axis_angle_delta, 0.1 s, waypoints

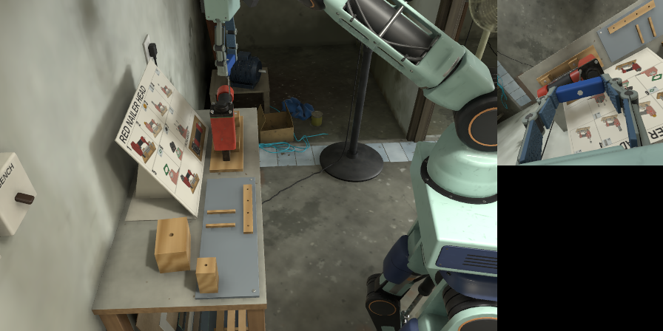R 557 -325 321, 0 0 -100, 6 100 0, 75. Base. Camera 293 633 783, 17 -75 -64, -98 -19 -4

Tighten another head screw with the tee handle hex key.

position: 0.0 0.0 -0.4; rotation: 0.16 -0.08 0.98 0.5; gripper: 6.5
base: 0.0 0.0 0.0
